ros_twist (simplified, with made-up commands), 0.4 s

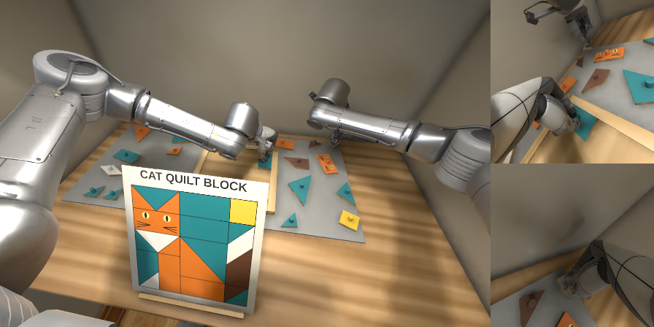R 790 -236 59, 0 0 -100, 50 -86 0, 0, tips 17 39 134, 17 63 136, 7 48 74, -11 44 65. L 659 22 49, 1 0 -100, -87 50 -1, 3, tips 16 -37 135, 17 -64 136, 7 -49 68, -11 -47 60. Base. Camera 137 13 542, 69 11 -71, 16 -99 0

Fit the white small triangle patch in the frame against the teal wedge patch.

right_twist: {linear: {x: -0.009, y: 0.025, z: 0.065}, angular: {x: 0.00, y: 0.00, z: 0.00}}
right_gripper: {position: 0.000}
right_thumb: {thumb_x: 0.000, thumb_y: 0.000, thumb_z: 0.000}
right_index: {index_x: 0.000, index_y: 0.000, index_z: 0.000}
right_middle: {middle_x: 0.000, middle_y: 0.001, middle_z: -0.010}
right_ring: {ring_x: 0.000, ring_y: 0.003, ring_z: -0.007}
left_twist: {linear: {x: -0.014, y: 0.022, z: 0.070}, angular: {x: 0.01, y: 0.01, z: -0.08}}
left_gripper: {position: 0.011}
left_thumb: {thumb_x: -0.003, thumb_y: 0.015, thumb_z: -0.001}
left_index: {index_x: -0.002, index_y: -0.011, index_z: 0.000}
left_middle: {middle_x: 0.000, middle_y: 0.003, middle_z: 0.018}
left_ring: {ring_x: 0.000, ring_y: 0.007, ring_z: 0.020}
cmd_vel: {linear: {x: 0.000, y: 0.000}, angular: {z: 0.000}}
